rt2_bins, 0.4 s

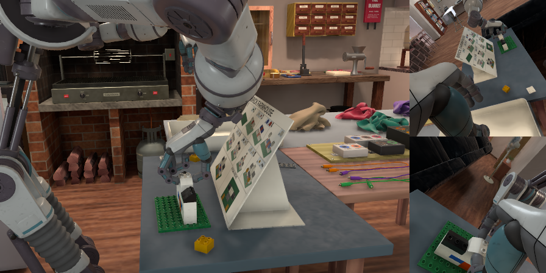R 311 -313 868, 0 1 -100, -97 26 0, 18, tips 25 31 133, 27 82 135, 9 56 78. L 581 297 1107, 0 0 -100, -1 100 0, 46, tips 21 -25 153, 33 -91 155, 9 -91 154. Base. Camera -4 -1130 1224, 40 88 -26, 91 -42 -2

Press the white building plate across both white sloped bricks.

0 128 129 139 128 128 128 182 127 122 131 126 137 130 128 127 136 128 128 128 128 128 128 156 128 128 128 128 128 128 128 128 128 128 128 128
